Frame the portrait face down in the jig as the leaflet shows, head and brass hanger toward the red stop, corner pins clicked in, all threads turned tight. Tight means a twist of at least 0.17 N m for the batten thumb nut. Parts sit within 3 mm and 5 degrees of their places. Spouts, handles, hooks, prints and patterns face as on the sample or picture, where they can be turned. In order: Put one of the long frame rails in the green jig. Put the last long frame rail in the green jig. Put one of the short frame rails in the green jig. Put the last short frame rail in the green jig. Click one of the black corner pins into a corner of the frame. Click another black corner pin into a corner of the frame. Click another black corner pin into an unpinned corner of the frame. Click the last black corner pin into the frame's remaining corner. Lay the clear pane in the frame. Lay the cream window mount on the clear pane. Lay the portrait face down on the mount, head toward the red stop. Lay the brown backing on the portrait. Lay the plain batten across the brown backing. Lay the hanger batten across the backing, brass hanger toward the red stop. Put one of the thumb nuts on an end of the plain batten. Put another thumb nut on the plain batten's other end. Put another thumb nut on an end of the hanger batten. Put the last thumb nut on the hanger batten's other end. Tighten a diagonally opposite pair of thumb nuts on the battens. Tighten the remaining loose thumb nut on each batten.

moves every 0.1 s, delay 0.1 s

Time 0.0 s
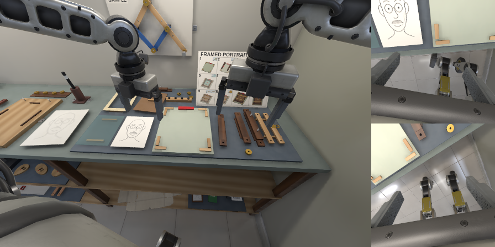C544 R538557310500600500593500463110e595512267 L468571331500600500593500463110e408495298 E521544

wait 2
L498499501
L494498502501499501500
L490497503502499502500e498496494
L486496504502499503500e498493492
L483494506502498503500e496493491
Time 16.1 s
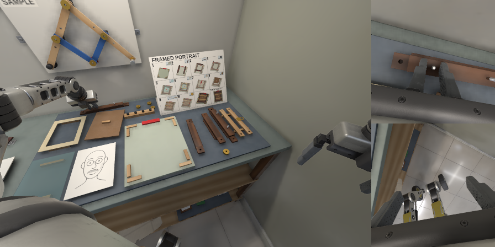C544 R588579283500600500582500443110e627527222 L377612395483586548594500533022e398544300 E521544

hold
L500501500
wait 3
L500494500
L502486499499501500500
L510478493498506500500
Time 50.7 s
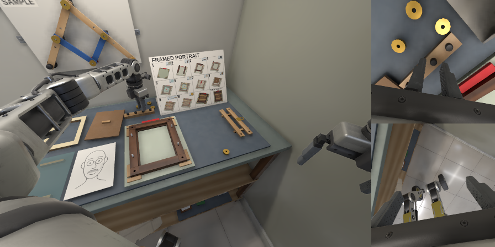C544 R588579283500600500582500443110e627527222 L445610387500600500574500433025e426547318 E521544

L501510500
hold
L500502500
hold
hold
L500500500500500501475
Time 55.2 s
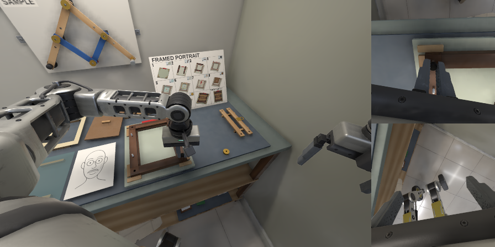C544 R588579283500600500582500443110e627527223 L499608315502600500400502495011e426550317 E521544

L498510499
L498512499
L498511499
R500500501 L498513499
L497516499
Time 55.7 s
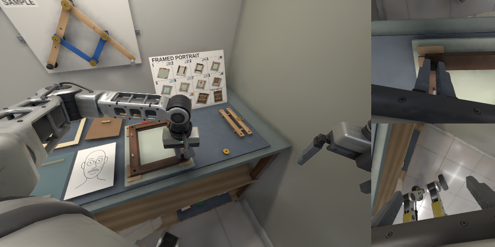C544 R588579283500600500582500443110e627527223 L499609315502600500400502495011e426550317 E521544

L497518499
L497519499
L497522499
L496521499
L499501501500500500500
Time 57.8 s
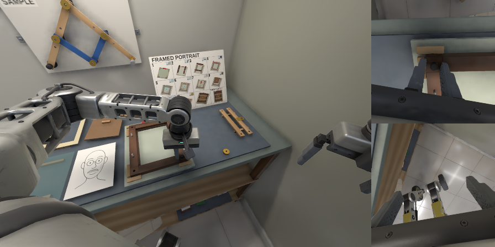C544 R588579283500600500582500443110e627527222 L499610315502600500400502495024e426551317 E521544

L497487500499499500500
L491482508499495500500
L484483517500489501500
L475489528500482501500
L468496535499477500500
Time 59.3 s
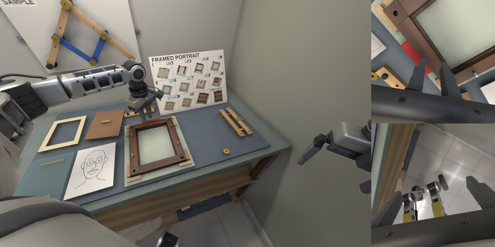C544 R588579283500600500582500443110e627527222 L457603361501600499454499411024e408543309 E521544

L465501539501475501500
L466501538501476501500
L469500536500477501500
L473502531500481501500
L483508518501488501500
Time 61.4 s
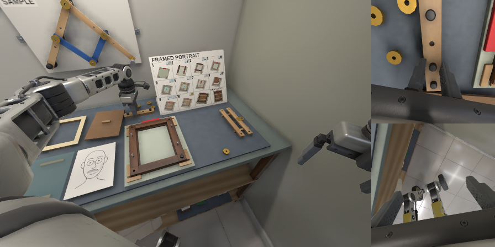C544 R588579283500600500582500443110e627527223 L437613384500600500504500400024e419547315 E521544

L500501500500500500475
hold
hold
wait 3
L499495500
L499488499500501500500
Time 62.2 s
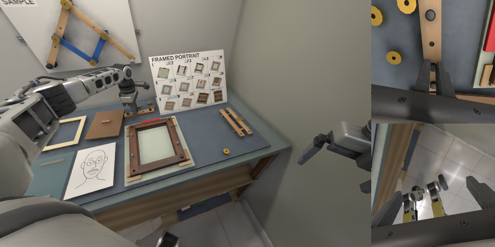C544 R588579283500600500582500443110e627527222 L437613384500600500504500400011e419547315 E521544

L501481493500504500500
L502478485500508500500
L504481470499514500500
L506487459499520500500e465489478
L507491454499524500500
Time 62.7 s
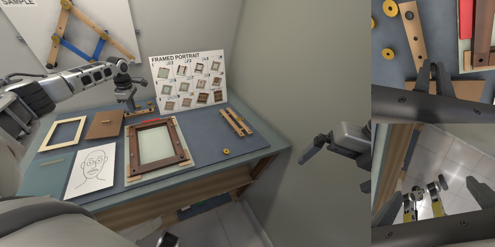C544 R588579283500600500582500443110e627527222 L438604375500600500489500401012e410544311 E521544

L507492454500524499500
L506497460499520499500
L505502469499515500500
L503509483499509500500
L501512494
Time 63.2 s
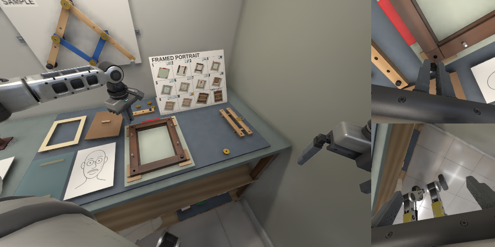C544 R588579283500600500582500443110e627527222 L441603355500600500455500411011e396540299 E521544

L500509499
hold
hold
hold
L501501501
L502503501501500499500
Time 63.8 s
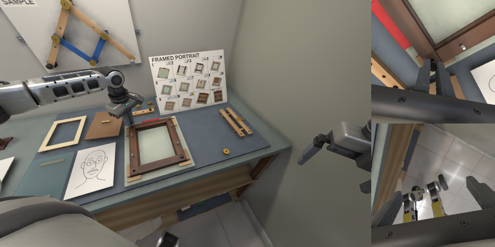C544 R588579283500600500582500443110e627527222 L441606354500600499454500411011e396541299 E521544

L501505501
L500506500
L500506500
L500506500
L500508499
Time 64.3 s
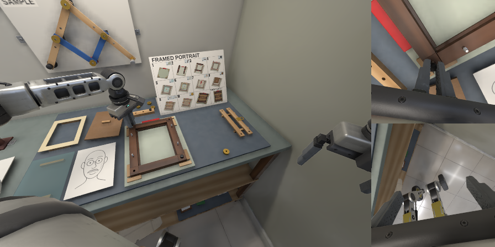C544 R588579283500600500582500443110e627527223 L441607355501600501454501411011e396541299 E521544

L500509500
L500511500
L500511500500500500500
L500513499
L500515499
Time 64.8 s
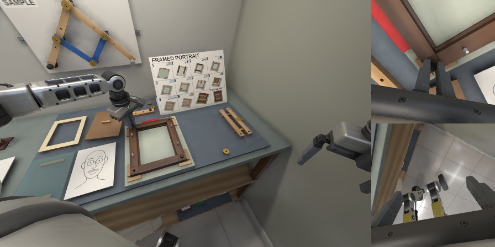C544 R588579283500600500582500443110e627527223 L441609355501600501454501411011e396542299 E521544

L500517499
L500519499
L500521498
L500523498
L500522498
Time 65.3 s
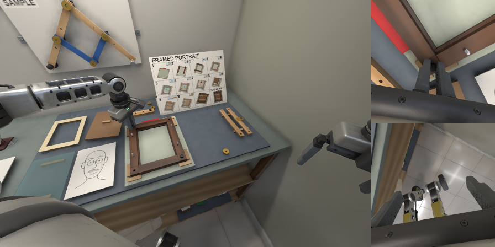C544 R588579283500600500582500443110e627527223 L441610355501600501454502411011e396542300 E521544

L500525498
L500502501
R499501503
hold
hold
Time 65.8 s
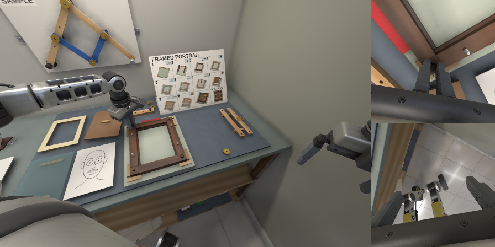C544 R588579283500600500582500443110e627527222 L441610355501600500454501411011e396542299 E521544

hold
hold
L500500500
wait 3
L500500500500500500514
hold
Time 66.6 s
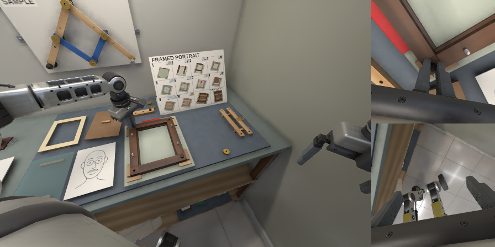C544 R588579283500600500582500443110e627527222 L441610355501600501454501411017e396542299 E521544

hold
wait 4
L499495500
L500489501500499500500
L503483509501493498500
L508483520501486495500
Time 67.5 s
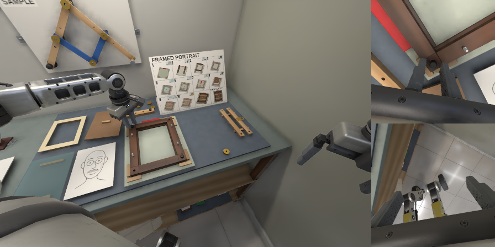C544 R588579283500600500582500443110e627527222 L441607355501600501455501411025e396542299 E521544

L513488535501478492500
L516495545500472490500
L518499550499469488500
L518500550499468488500
L516500545498471489500
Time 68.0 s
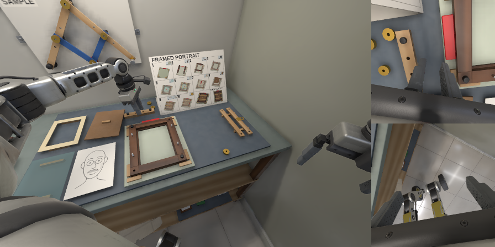C544 R588579283500600500582500443110e627527222 L449603376517598505501505400025e406544307 E521544

L513501538498476491500
L509507524499485494500
L505512510
L501509503
L500504501
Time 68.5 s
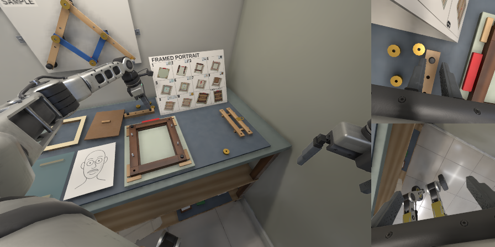C544 R588579283500600500582500443110e627527222 L454606389527596508530500405025e421547315 E521544

hold
L500500500
L500500500
L501504500500499500500
L501509501
L501511501
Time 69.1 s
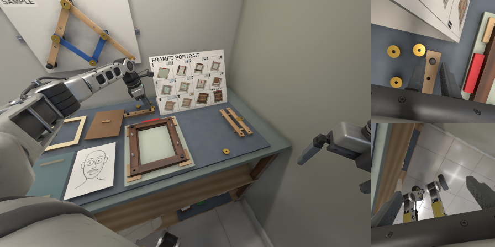C544 R588579283500600500582500443110e627527222 L454607390526596509530500405025e421548316 E521544

L502512501
L502511500
L502510500
hold
hold
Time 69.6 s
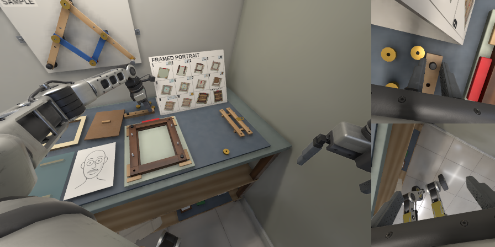C544 R588579283500600500582500443110e627527222 L455612390526596509531500405025e423550316 E521544

hold
L500500500500500500475
hold
hold
hold
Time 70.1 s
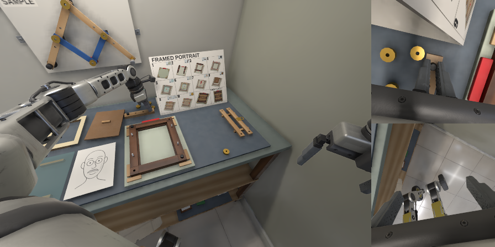C544 R588579283500600500582500443110e627527222 L455613390526596509531500405010e423550316 E521544

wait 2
L500493500
L500485498500501500500e493491500
L500480487500504501500
L502481473500509501500
L516485467500519501500
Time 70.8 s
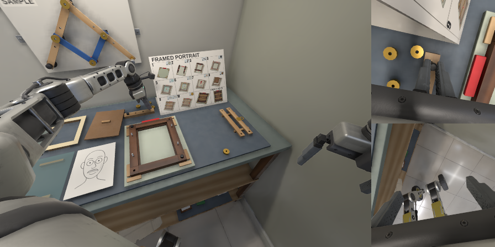C544 R588579283500600500582500443110e627527222 L455607388526596508528501404010e419547315 E521544

L532490467499529501500
L545492471499534501500
L549492476499535500500
L546494481499532499500
L539498484499527498500e523500510
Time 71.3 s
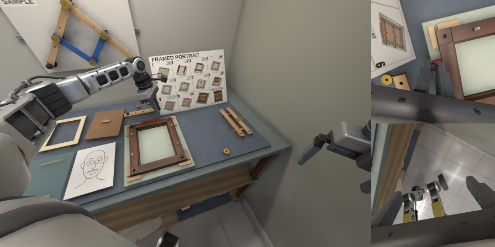C544 R588579283500600500582500443110e627527222 L472601372525597495479500402010e419547315 E521544

L523506490499516498500e515502506
L508512497500506499500e506502502
L500511500e501503500
hold
hold
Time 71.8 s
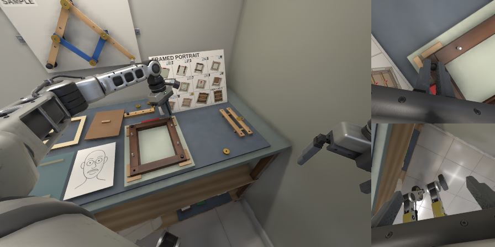C544 R588579283500600500582500443110e627527222 L483604368525596487454500411010e425548317 E521544

hold
L500501500
L500503500
L500505501499500501500
L500506501
L500505500
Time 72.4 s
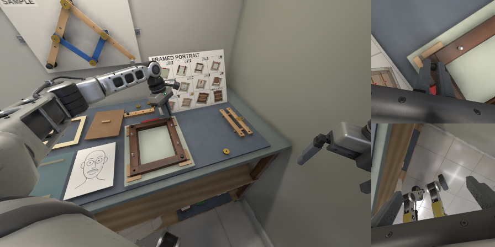C544 R588579283500600500582500443110e627527222 L483606368524596487454500411010e426549317 E521544

L499506500
L499507500
L499509499
L499511499
L499512499
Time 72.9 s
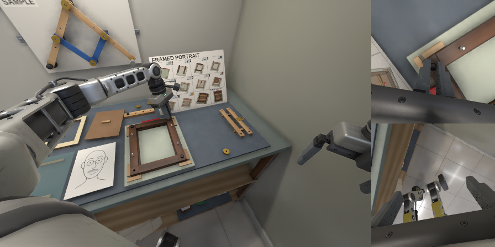C544 R588579283500600500582500443110e627527223 L483607368525596487454500411010e426549318 E521544

L499512499
L499514499
L499516498
L499518498
L499520498
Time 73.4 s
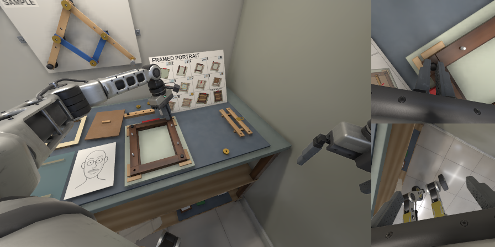C544 R588579283500600500582500443110e627527223 L483608369525596487454500411010e426550318 E521544

L498522498
L498524497
L498527497
L498529497
L500502502500500500500
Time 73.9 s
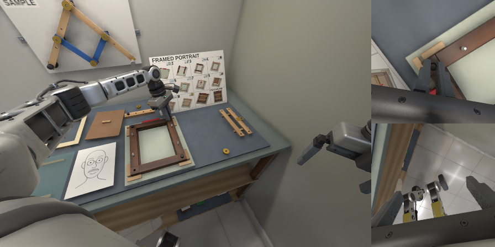C544 R588579283500600500582500443110e627527223 L483610369526596488454501411010e426551318 E521544

R500501503 L500502501499500501500
hold
hold
hold
hold
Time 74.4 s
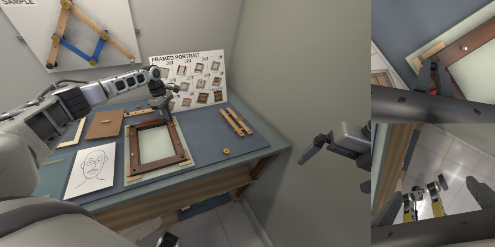C544 R588579283500600500582500443110e627527223 L483609368525596487454500411010e427551317 E521544

L500500500
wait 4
L500500500500500500515
hold
hold
hold
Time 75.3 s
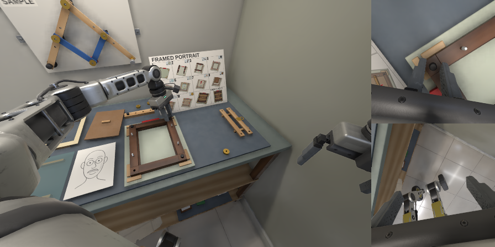C544 R588579283500600500582500443110e627527222 L483609368525596487454500411025e426551317 E521544

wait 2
L499494500500500501500
L496487500500500502500
L483483504500497503500
L469485508500492505500
L455491511501488507500
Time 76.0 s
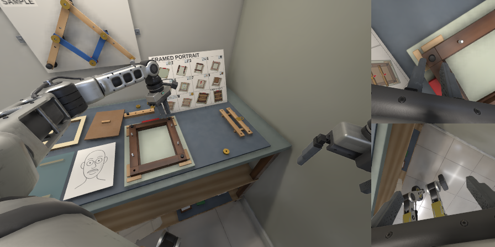C544 R588579283500600500582500443110e627527222 L478604369522597488457498410025e425549317 E521544

L448497513501486508500
L443499514501485509500
L443500514502485509500
L443500513503485509500
L444500513503485508500e488493496
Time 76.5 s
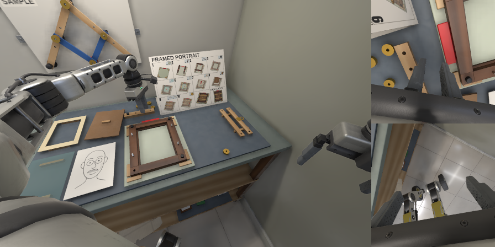C544 R588579283500600500582500443110e627527222 L449602376509599495483496402025e416545314 E521544

L448500513503486508500e491492496
L455501512503488507500
L471507507502492504500
L487513503501496502500
L497510501
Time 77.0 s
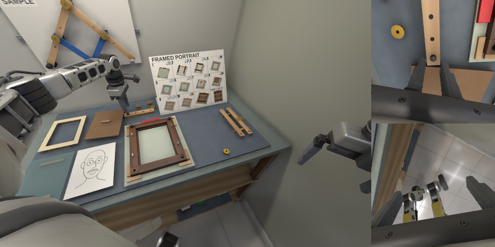C544 R588579283500600500582500443110e627527222 L427604381499600500504500400025e412543312 E521544

L500504500
hold
hold
L501505499
L501510498500500499500
L501513499
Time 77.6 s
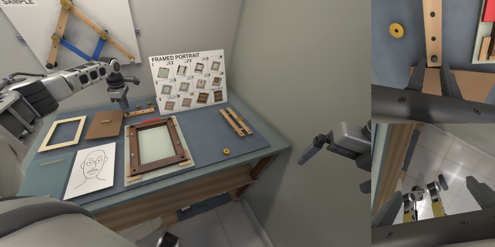C544 R588579283500600500582500443110e627527222 L427607381499600500504500400025e412544311 E521544

L500513500
L501512500
L500510500
hold
L500502500
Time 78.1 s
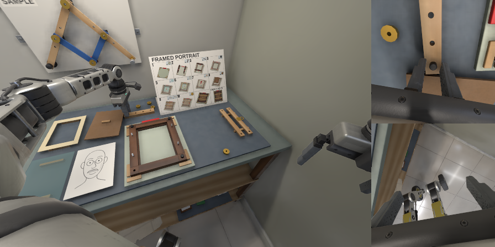C544 R588579283500600500582500443110e627527222 L427613381500600500504500400025e413547311 E521544

hold
hold
L500501500500500500475
hold
hold
hold
